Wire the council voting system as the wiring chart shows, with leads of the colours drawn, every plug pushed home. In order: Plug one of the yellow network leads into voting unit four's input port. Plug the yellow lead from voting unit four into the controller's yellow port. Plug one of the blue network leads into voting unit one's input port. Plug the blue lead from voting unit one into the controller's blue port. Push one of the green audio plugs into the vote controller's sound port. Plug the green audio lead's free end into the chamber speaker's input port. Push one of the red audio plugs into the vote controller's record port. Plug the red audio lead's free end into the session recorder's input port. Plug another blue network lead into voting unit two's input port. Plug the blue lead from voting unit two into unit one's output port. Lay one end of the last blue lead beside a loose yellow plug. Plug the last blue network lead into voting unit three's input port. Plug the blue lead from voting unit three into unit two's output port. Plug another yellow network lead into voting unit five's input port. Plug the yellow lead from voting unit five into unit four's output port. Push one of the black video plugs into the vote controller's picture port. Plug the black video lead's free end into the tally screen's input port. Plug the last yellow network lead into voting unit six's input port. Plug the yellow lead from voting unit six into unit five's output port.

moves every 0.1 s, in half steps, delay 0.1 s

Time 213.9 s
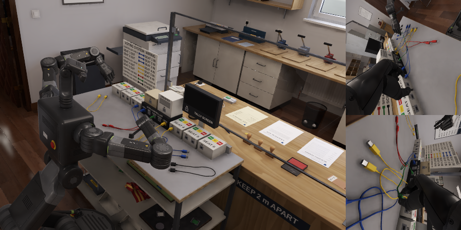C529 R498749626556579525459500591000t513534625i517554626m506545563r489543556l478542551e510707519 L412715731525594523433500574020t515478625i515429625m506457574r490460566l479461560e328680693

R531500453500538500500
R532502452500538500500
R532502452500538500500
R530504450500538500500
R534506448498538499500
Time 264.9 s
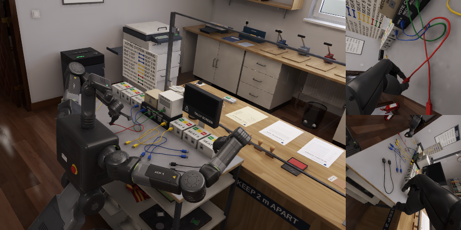C529 R584715542525594523432500574020t515522625i515571626m507544575r490540566l479539560e542695463 L430754661459590513471500404000t515464624i516442626m506455564r490458557l478458552e377669651

L509498504500538500500
L509496504500536500500
L508496506500538497500
L507498505498538499500e447526494
L507500505500538500500
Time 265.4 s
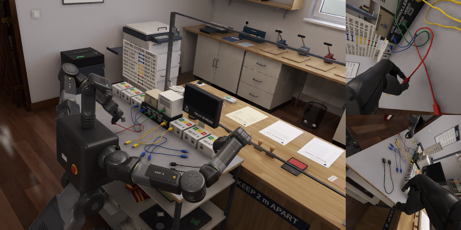C529 R584715542525594523432500574020t515522625i515571626m507544575r490540566l479539560e542695463 L433753663466590527438500421000t515464624i516442626m506455564r490458557l478458552e367673650

L508500506501538498500
L508500503501538498500
L508500503500538500500
L507500505500538500500
L505500506498536499500
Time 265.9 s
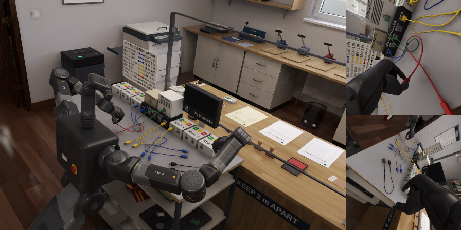C529 R584715542525594523432500574020t515522625i515571626m507544575r490540566l479539560e542695463 L436754664476590536418500443000t515464624i516442626m506455564r490458557l478458552e355679647

L507502505498536499500t502488496i502512496r500499499l500500499
L507502505500538500500t502490497i502510497m500500499
L507502505500538500500
L505502506500538500500t501490497
L507504507500538500500t501488496i501512496
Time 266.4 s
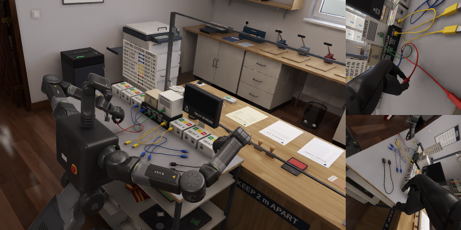C529 R584715542525594523432500574020t515522625i515571626m507544575r490540566l479539560e542695463 L438754666488590541404500473000t516464624i516442626m506455563r490457556l478458551e344690643

L507504507500538500500t501490497i501510497
L508504506498538499500t501488496i502511496
L509506504500538497500t501487496i502513496e483568490
L508508506500538500500t501485495i502515495e490540493
L505508506502538501500t502484494i503517494e496508499
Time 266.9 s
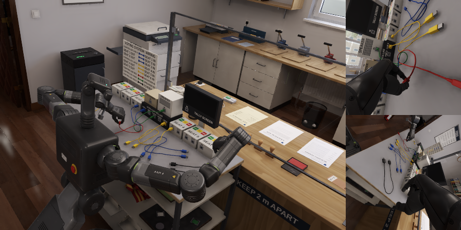C529 R583715542525594523432500574020t515522625i515571626m507544575r490540566l479539560e542694463 L441757668504591542400500510000t516463624i516441626m506455563r490457556l478458551e339704640

L507510507500538500500t501489497i502512496
L508512506500536500500t501491498i502510497
L505524506500524500500
L505534503501512498500i501510497
L503534502501506498500t501490497
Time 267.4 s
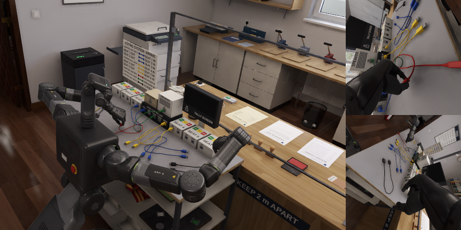C529 R584715542525594523432500574020t515522625i515571626m507544575r490540566l479539560e542695463 L443762669514590540405501531000t516463625i516441627m506455563r490457556l478458551e342697642

L502522501
L500510500
hold
hold
hold
L498500496511500498500t500493497i501509497m500500501r500500501l501500501
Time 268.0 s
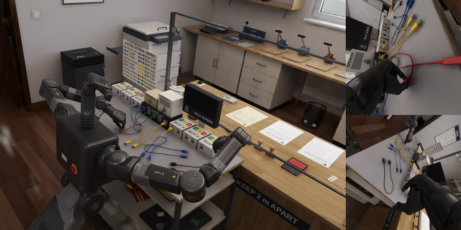C529 R583715542525594523432500574020t515522625i515571626m507544575r490540566l479539560e542695463 L443765669514590541405501532000t516463625i516441627m506455563r490457556l478458551e343694643

L497502493522500493500t500494498i501507498m500500502r500501502l501501502
L497502493530500489500t500495498m500501503r500501502e462606468
L496502495530500489500m500501503r500501502l500501502
L495502497531500490500
L498502496531500490500m500500502r500500502
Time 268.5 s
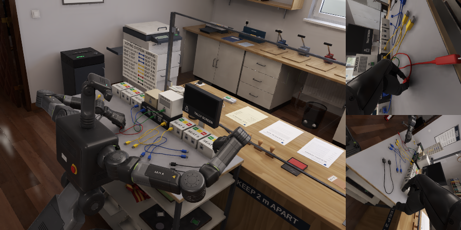C529 R583715542525594523432500574020t515522625i515571626m507544575r490540566l479539560e542695463 L443765668521577560405501532000t516464624i516441626m507456567r490458559l478460554e335716635

L500502497531500490500
L500504497529500491500
L498502499519500494500
hold
hold
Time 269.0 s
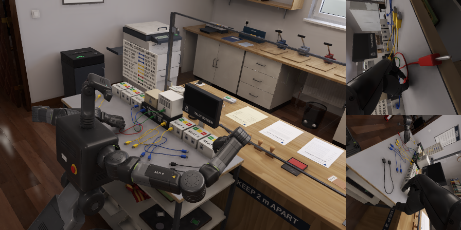C529 R583715542525594523432500574020t515522625i515571626m507544575r490540566l479539560e542695463 L443765668525563574405500532000t515464624i516441626m507456568r490458560l478460554e333729628

hold
hold
hold
L500500500
hold
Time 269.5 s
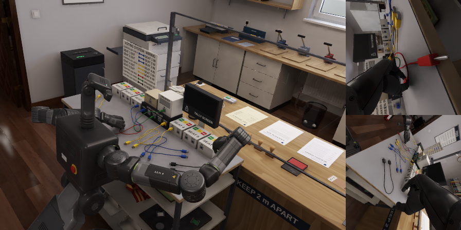C529 R583715542525594523432500574020t515522625i515571626m507544575r490540566l479539560e542695463 L443765668525563574405500532000t515464624i516441626m507456568r490458560l478460554e333729628

hold
hold
Lt501491498i501507498l501500501
Lt501489497i501510497m500500499r500500499l501500500
L500494500t501488497i502511497m500500497r500499497l500499498
L500486500
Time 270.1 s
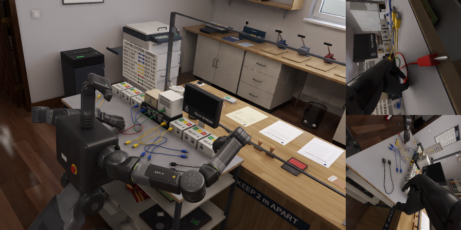C529 R583715542525594523432500574020t515522625i515571626m507544575r490540566l479539560e542695463 L443765668525563574405500532000t516463625i516441627m507456567r490458559l479459554e333729628

L502476501m500500497r500499497l500499498
L500470500i502512496m500499498
L500466500m500499498l500500499
L500468500
L499476502
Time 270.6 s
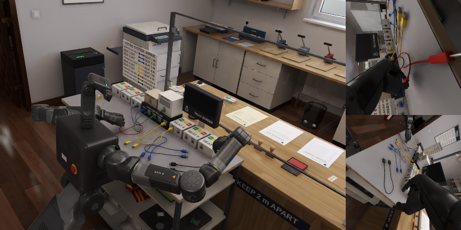C529 R583715542525594523432500574020t515522625i515571626m507544575r490540566l479539560e542695463 L443759668525563574405500532000t516463625i516441627m507455563r490457557l478458551e333725629

L499486502
L500492500
hold
hold
hold
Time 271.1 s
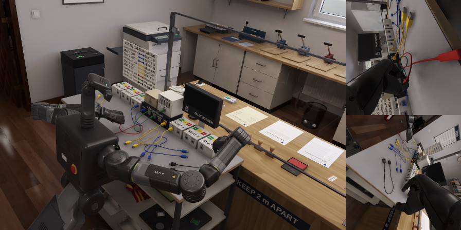C529 R583715542525594523432500574020t515522625i515571626m507544575r490540566l479539560e542695463 L443756669525563574405500532000t516463625i516441627m507455563r490457556l478459551e333724630

L514500515497506500500
L528500530494512501500
L532498535494514501500
L522498531494512501500t502487495i502513495e523444533
L517498527494510501500t501489496i501511496r499500499e518504516
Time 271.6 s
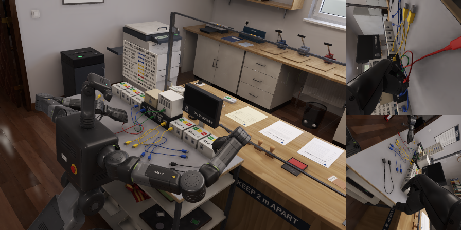C529 R584715542525594523432500574020t515522625i515571626m507544575r490540566l479539560e542695463 L449756674530566569408501540000t516463625i516441626m507455563r490457556l478459551e337711638

L519498526494512501500e519542508
L523498523494514501500
L532500538493520503500
L544498551490528503500
L556496560488534503500t502488496i502512496
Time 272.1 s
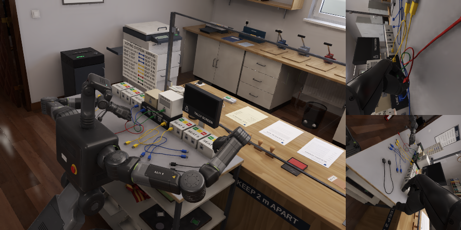C529 R583715542525594523432500574020t515522625i515571626m507544575r490540566l479539560e542695463 L458757684540571557417502555000t516463624i516441626m507455563r489457556l478459551e346724642

L560496560487536505500t502486495i503514495
L563496563488534506500t502484494i503516494
L564494565491532506500t502482493i503518493
L558494556495522504500t502481493i503520493
L546496545498510503500t502479492i503522492
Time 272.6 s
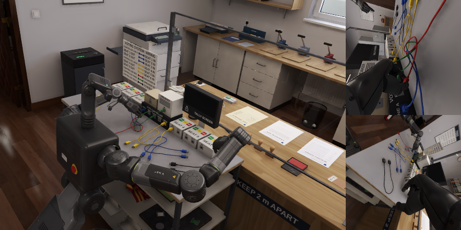C529 R584715542525594523432500574020t515522625i515571626m507544575r490540566l479539560e542695463 L473756698549577539433505574000t516462624i518441626m507455563r489457556l478459551e378735651

L528498530i502522491
L513496517t503482493i500520492
L503498507t504488496i500514495
L499498502t503491497i501511496
Lt503490497
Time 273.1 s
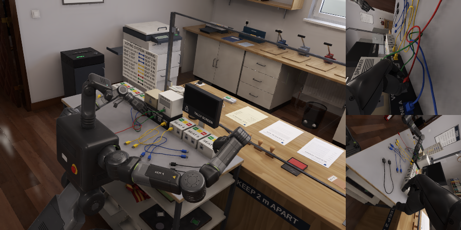C529 R584715542525594523432500574020t515522625i515571626m507544575r490540566l479539560e542695463 L477756702549578539434504575000t516463624i516441626m507455563r489457556l478459551e386734652

Lt501489497
Li502511497
hold
hold
L496496499
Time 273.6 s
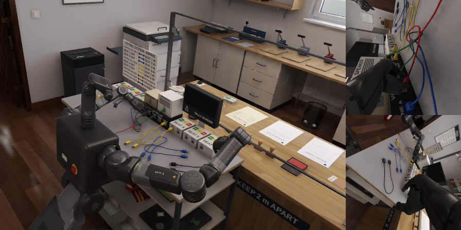C529 R584715542525594523432500574020t515522625i515571626m507544575r490540566l479539560e542695463 L477756702549578539433504574000t516463625i516441627m507455563r489457556l478459551e386734652

hold
hold
hold
L503498507502504501500
L508498513503506502500
L511496513
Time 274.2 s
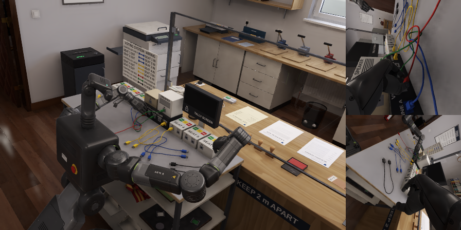C529 R584715542525594523432500574020t515522625i515571626m507544575r490540566l479539560e542695463 L478756703549578539435503576000t516463625i516441627m507455563r489457556l478459551e388733653

L509498509502502501500
L507498507
L507498507
L505496506
L505498506
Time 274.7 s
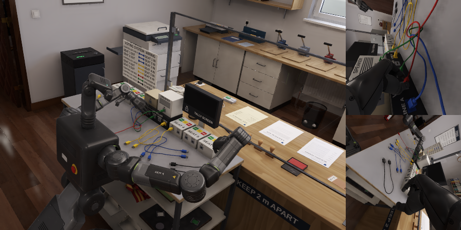C529 R584715542525594523432500574020t515522625i515571626m507544575r490540566l479539560e542695463 L480756705549578539436502577000t517463625i516441627m507455563r489457556l478459551e392732653

L505498506t500488495i502514495
L504498505t500486494i502516494
Lt500484494i503518494
Lt501481493i503519493
L499498502t501480492i503521492
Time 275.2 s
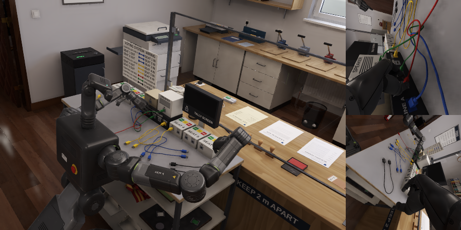C529 R584715542525594523432500574020t515522625i515571626m507544575r490540566l479539560e542695463 L481756706549578539436502577000t517462624i517441627m507455563r489457556l478459551e393732653

Lt501479492i502522491
hold
L499498504t503471486i506531485
L503498510t503468484i507534483
L504498515t503467483i507535482
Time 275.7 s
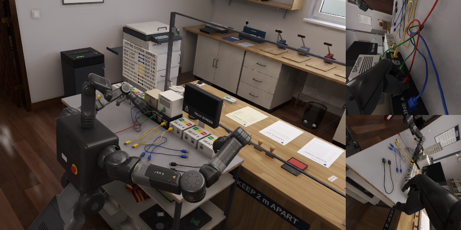C529 R584715542525594523432500574020t515522625i515571626m507544575r490540566l479539560e542695463 L481756706549578539436502577000t516461624i516441626m507455563r489457556l478459551e394732653

L506498519
L507500522t503468484
L507500525
L508500523t501470485i507537481
hold
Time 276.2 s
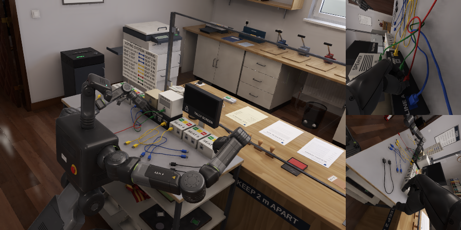C529 R584715542525594524432500574020t515522625i515571626m507544575r490540566l479539560e542695463 L482756708549579538437502577000t519459623i516439627m507455563r489457556l478459551e398730654

L505500513
L506500512
L509500511
hold
hold
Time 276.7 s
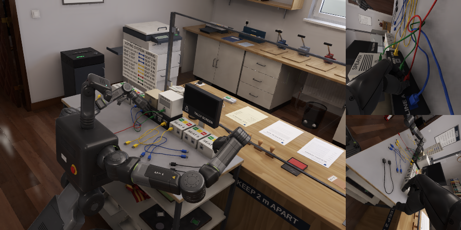C529 R583715542525594524432500574020t515522625i515571626m507544575r490540566l479539560e542695463 L482756708549579538436502577000t520459623i516439627m507455563r489457556l478459551e398730654

hold
L501498506501498498500t499485494i503521493
L497498500500498500500t499500500i500501500
Lt500501500i500499500
L497494500t500501500i500499500
L487482488t500501499i500499499
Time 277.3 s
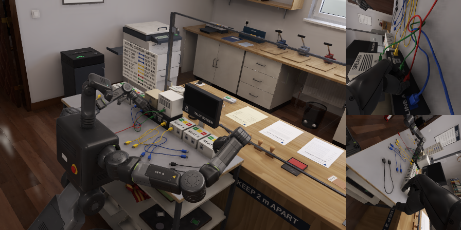C529 R584715542525594523432500574020t515522625i515571626m507544575r490540566l479539560e542695463 L482756708548579538436502577001t520462624i515437627m507455563r489457556l478459551e397730654

L473468476t500502499i500498499
L468466472497488500500t498509500i499494498m500502503r500501504l500500502
L473468473495474504500t497511501m500503505l500501503
L478474472494466505500t497509501m500501507r501503504l501503504
L480474473494464505500t497505501i500499500r500501505l501502505
